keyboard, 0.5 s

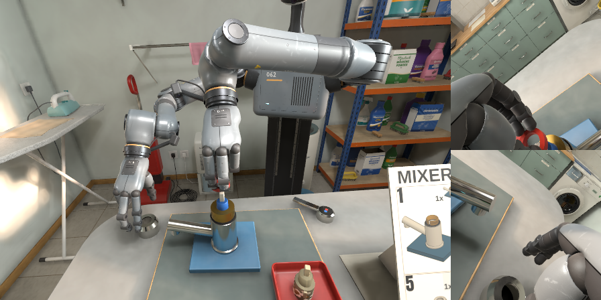R -226 381 415, 0 100 -1, -13 -1 -99, 93, tips 17 -8 123, 29 102 125, 6 102 125, -13 40 67. L -25 241 344, 1 100 1, -4 -1 100, 19, tips 17 -27 123, 25 -61 123, 6 -65 124, -13 -42 57. Base. Camera 453, -2 46 89, 100 4 0

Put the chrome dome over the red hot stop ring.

R> d1 f20 x14 thumb 0 11 1 index 0 -7 0 middle 0 -9 0 L> f8 s1 x14
